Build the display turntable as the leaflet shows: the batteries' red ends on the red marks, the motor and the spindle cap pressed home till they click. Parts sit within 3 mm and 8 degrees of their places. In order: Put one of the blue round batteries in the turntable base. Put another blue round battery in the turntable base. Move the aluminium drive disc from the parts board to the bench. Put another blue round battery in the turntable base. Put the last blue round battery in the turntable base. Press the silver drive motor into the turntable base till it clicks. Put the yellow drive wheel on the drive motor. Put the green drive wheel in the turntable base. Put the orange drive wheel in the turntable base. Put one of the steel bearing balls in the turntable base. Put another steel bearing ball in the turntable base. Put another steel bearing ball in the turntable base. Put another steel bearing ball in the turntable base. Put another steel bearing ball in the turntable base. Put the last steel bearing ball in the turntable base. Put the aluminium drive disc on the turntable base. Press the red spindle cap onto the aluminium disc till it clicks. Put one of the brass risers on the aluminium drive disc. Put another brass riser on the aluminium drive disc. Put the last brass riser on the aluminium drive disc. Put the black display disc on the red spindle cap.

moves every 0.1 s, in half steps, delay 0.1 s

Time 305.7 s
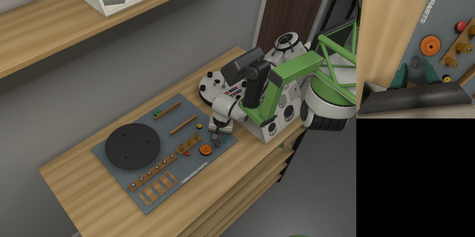C550 R545767441500600500402500519042e611682490

R501522498e511536493
R501514498e507522495
R500504500500502500500
hold
R500498500500500500460
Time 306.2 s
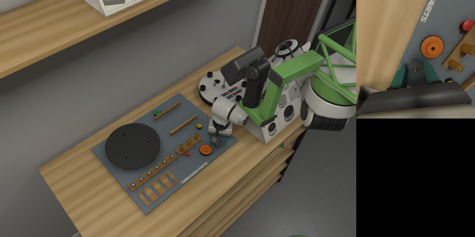C550 R545771441500600500402500519042e613689489

R500500500500500500460
R500500500500500500460
hold
R500498500500500500460
hold
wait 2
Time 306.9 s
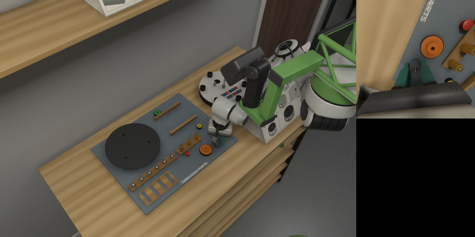C550 R545771441500600500402500519029e613689489

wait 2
R501478511
R502458530
R503456559
R505466586e546442507
R508474602e547448502
